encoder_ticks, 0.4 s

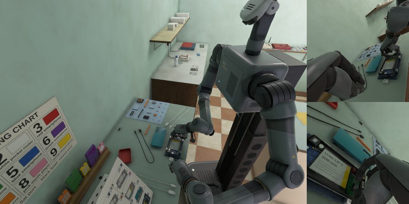R joints 9 14 -76 97 -24 -107 102, 341 -21 848, -4 -19 -98, 85 -52 6, 7, tips 17 30 107, 25 63 109, 6 44 70, -13 41 62. L joints -12 35 12 90 -81 84 93, 408 284 981, 7 -43 -90, -34 84 -43, 0, tips 16 -41 123, 24 -52 125, 6 -51 124, -13 -52 121. Torso joints 796. Base. Camera 530 687 1687, -3 -80 -60, -100 6 -3
2151,2208,1183,3150,1770,831,3207,7,17,30,107,25,63,109,6,44,70,-13,41,62,1914,2441,2182,3071,1128,3009,3109,0,16,-41,123,24,-52,125,6,-51,124,-13,-52,121,796,0,0,2048

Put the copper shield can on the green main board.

2151,2208,1185,3156,1769,825,3203,10,17,27,107,25,66,109,6,44,75,-13,40,67,1914,2441,2182,3071,1128,3009,3109,0,16,-44,122,24,-50,124,6,-50,124,-13,-52,121,796,0,0,2048
